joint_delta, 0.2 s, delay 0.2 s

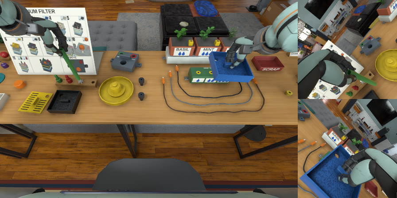R joints 74 90 -62 130 92 -81 89, 431 -271 232, 0 0 -100, 100 -1 0, 7, tips 13 28 105, 20 48 105, 6 47 105. L joints 79 91 -59 127 102 -83 79, 436 268 278, 0 1 -100, -100 9 0, 7, tips 13 -30 104, 20 -50 105, 6 -48 105. Torso joints 350. Base. Head 0 54. Camera 83 0 543, 55 0 -83, 0 -100 0

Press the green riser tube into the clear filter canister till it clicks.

R500500500500500500500493t500515495i499493498m499489494 L502504500508505495509493t501491497i499504498m500505498 B500500500 E499500
